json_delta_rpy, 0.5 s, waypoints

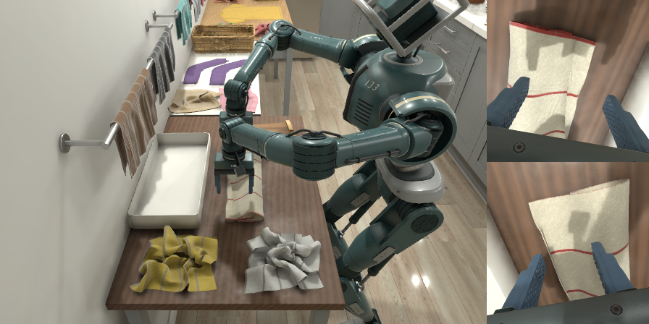R 496 -98 84, 1 0 -100, -100 0 -1, 54. L 498 140 83, 1 1 -100, 100 -1 1, 85. Base. Camera 457 972 819, 1 -80 -61, -100 0 -2

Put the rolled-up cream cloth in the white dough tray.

{"right": {"position": {"x": -46.7, "y": 0.5, "z": -13.3}, "rotation": {"roll": 0.1, "pitch": 0.4, "yaw": 0.0}, "grip": 0.90}, "left": {"position": {"x": -45.5, "y": -5.3, "z": -13.8}, "grip": 0.91}, "base": {"forward": -0.2, "left": -0.2, "turn_left": 0.0}}
